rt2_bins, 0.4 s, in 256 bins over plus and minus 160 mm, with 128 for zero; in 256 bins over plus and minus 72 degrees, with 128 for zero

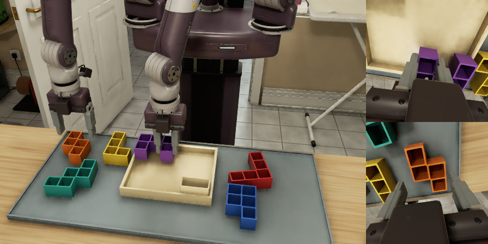R 373 -315 84, 0 0 -100, 0 -100 0, 78. L 397 -61 72, 0 1 -100, 1 -100 -1, 32. Base. Camera 1099 91 650, -81 -13 -57, -15 99 -1

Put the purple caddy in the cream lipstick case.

0 128 128 128 128 128 128 43 128 128 117 128 128 128 255 128 128 128
